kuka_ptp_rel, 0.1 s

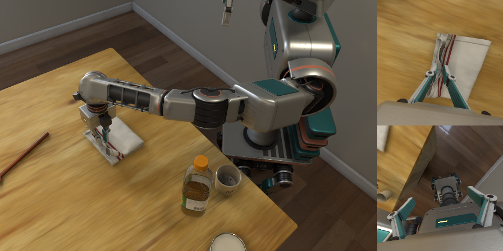R joints 151 4 -95 83 -74 119 -141, 341 39 358, 0 0 -100, 0 -100 0, 144. L joints 108 33 -115 51 -101 96 -54, 736 409 33, 9 1 -100, -65 -76 -7, 17. Torso joints 254. Camera 416 988 877, 1 -63 -78, -99 -9 6

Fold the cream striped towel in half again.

R: PTP_REL {A1 -0.02, A2 -0.05, A3 -0.02, A4 -0.07, A5 -0.01, A6 0.02, A7 -0.04}
L: PTP_REL {A1 -0.07, A2 -0.36, A3 -0.03, A4 -1.01, A5 0.12, A6 0.29, A7 -0.76}
L: GRIP(38.1)
